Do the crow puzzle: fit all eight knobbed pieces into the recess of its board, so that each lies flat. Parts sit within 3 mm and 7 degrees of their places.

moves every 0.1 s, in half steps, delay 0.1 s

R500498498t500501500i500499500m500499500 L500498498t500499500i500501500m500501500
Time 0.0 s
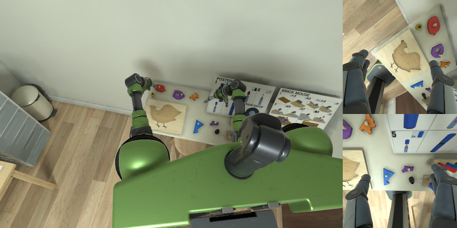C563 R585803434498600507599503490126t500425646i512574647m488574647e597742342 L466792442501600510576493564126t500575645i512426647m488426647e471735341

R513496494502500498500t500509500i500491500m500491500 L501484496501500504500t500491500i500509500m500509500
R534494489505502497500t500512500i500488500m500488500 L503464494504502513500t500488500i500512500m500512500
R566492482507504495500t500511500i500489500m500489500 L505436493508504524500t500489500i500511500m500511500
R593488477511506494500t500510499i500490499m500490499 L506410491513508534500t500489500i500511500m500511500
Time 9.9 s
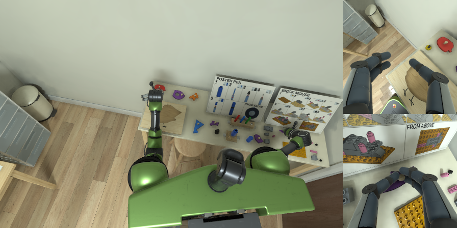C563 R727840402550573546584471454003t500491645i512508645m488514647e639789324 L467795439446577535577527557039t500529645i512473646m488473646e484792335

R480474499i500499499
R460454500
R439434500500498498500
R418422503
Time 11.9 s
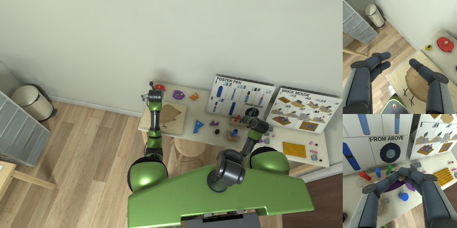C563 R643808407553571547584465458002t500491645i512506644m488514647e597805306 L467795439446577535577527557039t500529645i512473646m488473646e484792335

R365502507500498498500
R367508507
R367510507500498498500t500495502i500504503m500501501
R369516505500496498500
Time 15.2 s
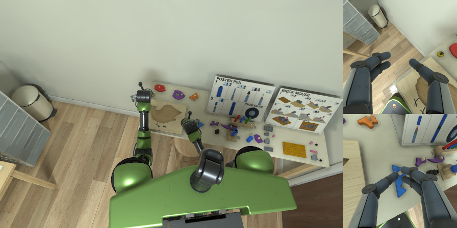C563 R547831412553569549585461464004t500489646i512510647m488510646e572805304 L447796437446577534576527559039t500529645i512473646m488473646e465792333

B502530504
B501514502
B504509501
B509518502
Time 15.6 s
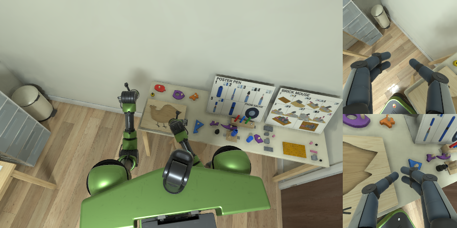C563 R531831412553569550585461465004t500489646i512510647m488510646e558805303 L430796435446577534576527560039t500529645i512473646m488473646e450792332

B515533504
L482506501500500498500 B519544507
L478506498 B522549508
B521548507
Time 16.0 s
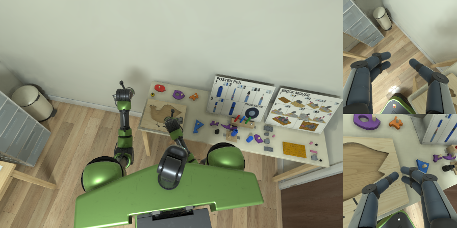C563 R518831416551569551586461466004t500489646i512510647m488510646e545805308 L417795439445576533575528561039t500529645i512473646m488473646e437791335

B518540505
B512528504
B506513502
hold
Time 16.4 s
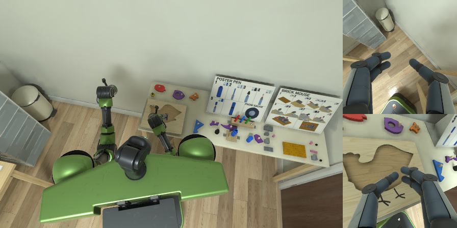C563 R495831422551569551586460467004t500489646i512510647m488510646e526805314 L393796442445577532574527562039t500529645i512473646m488473646e417792339

hold
hold
hold
hold
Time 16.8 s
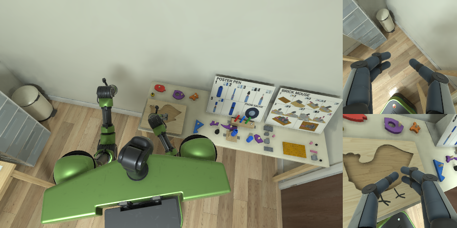C563 R496831421551569552586461467004t500489646i512510647m488510646e525805314 L395795442444576533574527562039t500529645i512473646m488473646e417792339

hold
hold
hold
hold
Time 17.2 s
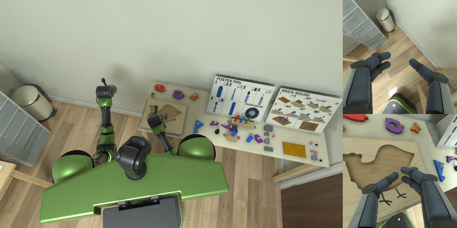C563 R495831422551569552586461468004t500489646i512510647m488510646e525805314 L393796442445577532574527562039t500529645i512473646m488473646e416792339

hold
hold
R518496499498490502500t500498500i500502500m500502500
R540492500495478503500t500489500i500511500m500511500
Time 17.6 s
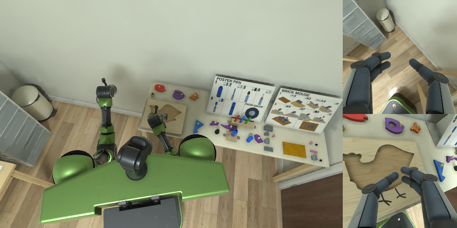C563 R495831422551569552586461468004t500489646i512510647m488510646e525805314 L394796442444577532574527562039t500529645i512473646m488473646e416792339

R562488504493466507500t500483500i500517500m500518500
R571488510491458507500i500515500m500515500
R575488512491454507500
R576490516489454506500
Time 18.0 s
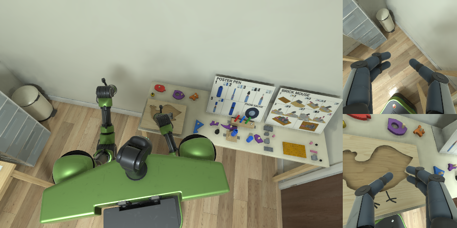C563 R504830422540573556591463484032t500475646i512524647m488524647e528805310 L394795442444577533574527562039t500529645i512473646m488473646e416792339

R576490516489454506500
R576490516489454504500
R577492514489454504500
R579492513488454502500
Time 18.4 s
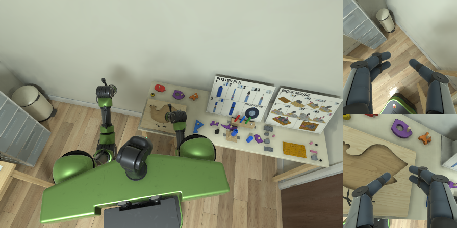C563 R516829425520578560593466512039t500472646i512527647m488527647e528805312 L394796442444577532574527562039t500529645i512473646m488473646e416792339

R579494513488454502500
R581494511490454498500
R589496510503458494500
R598496508516464490500
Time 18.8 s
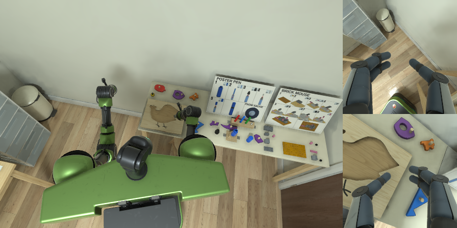C563 R530828428503582558587469539039t500472646i512528647m488527647e530804321 L394796442444577532574527562039t500529645i512473646m488473646e416792339

R599498504523468483500
R595498501524470478500
R585498500523472471500
R577500500520472467500
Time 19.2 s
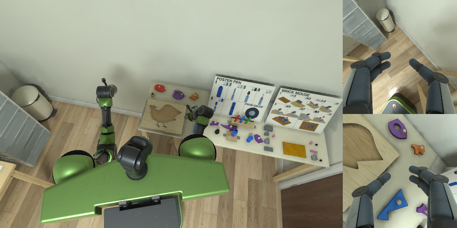C563 R546828429496575566574458552039t500472646i512528647m488527647e534804324 L394795442444577533574527562039t500529645i512473646m488473646e416792339

R567500499516472464500
R561500496512472461500
R558500495508472461500
R554500495506472462500
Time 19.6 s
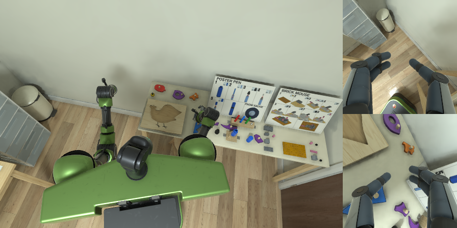C563 R559828429498568573554439558039t500472646i512528647m488527647e535804323 L394796442444577532574527562039t500529645i512473646m488473646e416792339

R549498496502470462500
R548498494500470464500
R546498493496468463500
R546500493494468465500
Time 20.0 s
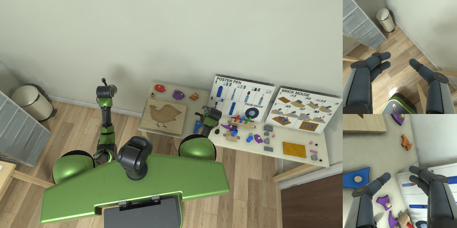C563 R568828429500567574528429564039t500472646i512528647m488527647e536804325 L394795442444577532574527562039t500529645i512473646m488473646e416792339

R544500493489468466500
R544498493489468468500
R544498493485468469500
R544500491483468469500
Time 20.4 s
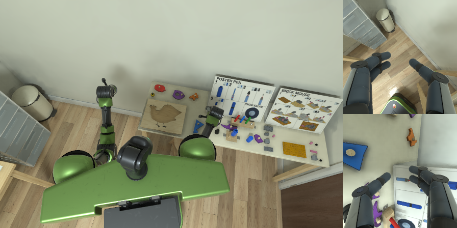C563 R576828428499570571500429570039t500472646i512528647m488527647e538803328 L394795442444577532574527562039t500529645i512473646m488473646e416792339

R544498491480468470500
R544500491480466472500
R544500491478468474500
R544500489476468476500
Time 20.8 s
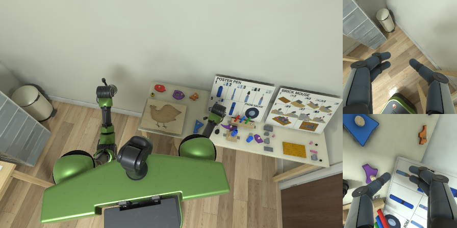C563 R583828426498578563474439575039t500472646i512528647m488527647e541801332 L394796442444577532574527562039t500529645i512473646m488473646e416792339

R547500487473468477500
R549500486471468479500
R551502486466470482500
R551502484464472484500
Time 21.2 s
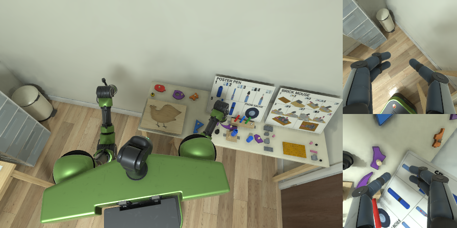C563 R591829424498587550452455576039t500472646i512528647m488527647e544799338 L394795442444577532574527562039t500529645i512473646m488473646e416792339

R554504482463474490500
R558506479461474494500
R561508475458478497500
R563510472457480501500
